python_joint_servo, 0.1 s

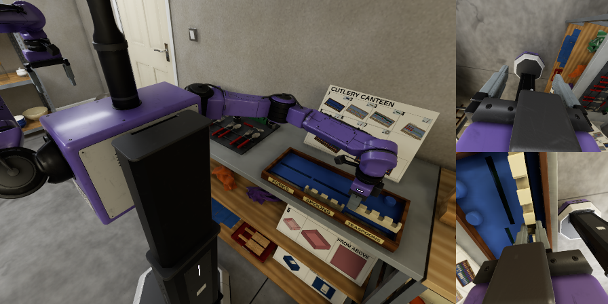R joints 100 128 -101 66 138 -110 21, -465 -425 932, -2 -9 -100, -1 100 -9, 17. L joints 146 2 41 71 8 -101 69, 523 39 1182, 0 0 -100, 0 -100 0, 94. Torso joints 757. Base. Camera -465 210 1486, 52 -60 -60, -74 -67 3
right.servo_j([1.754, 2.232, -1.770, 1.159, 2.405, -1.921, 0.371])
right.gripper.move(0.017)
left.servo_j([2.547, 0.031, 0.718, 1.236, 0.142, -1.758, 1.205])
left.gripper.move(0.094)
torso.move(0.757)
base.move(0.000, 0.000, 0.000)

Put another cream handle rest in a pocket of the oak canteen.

right.servo_j([1.789, 2.233, -1.770, 1.153, 2.388, -1.870, 0.348])
right.gripper.move(0.000)
